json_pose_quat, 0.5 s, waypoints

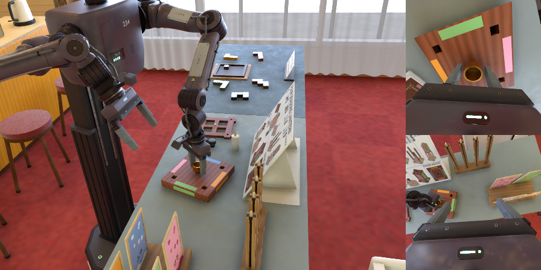R 420 -276 1154, 52 13 -84, 20 -98 -2, 110. L 417 -16 854, 0 0 -100, -92 39 0, 53. Base. Camera 1028 -928 1694, -45 71 -54, 86 50 -6
{"right": {"position": [0.420, -0.276, 1.154], "rotation": [0.039, -0.956, -0.095, -0.276], "gripper": 0.110}, "left": {"position": [0.417, -0.016, 0.854], "rotation": [0.001, 0.553, -0.833, -0.002], "gripper": 0.053}, "base": [0.000, 0.000, 0.000]}

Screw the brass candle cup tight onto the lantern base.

{"left": {"rotation": [-0.001, 0.900, -0.436, -0.002]}}
